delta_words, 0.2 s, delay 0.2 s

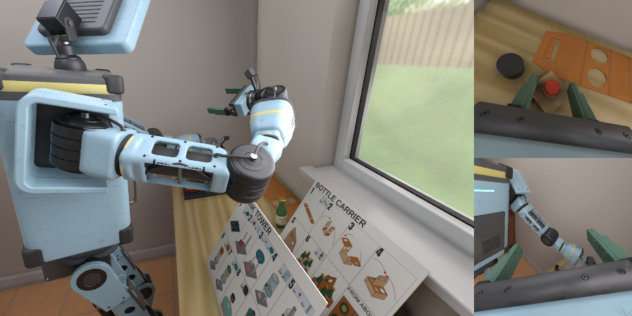R -58 147 842, -84 7 54, 47 -40 78, 110. L -17 594 1323, 67 67 31, 43 -1 -90, 52. Base. Camera 641, -1 40 92, 100 1 0

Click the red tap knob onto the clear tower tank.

L right 0 tipaway 0 close 40
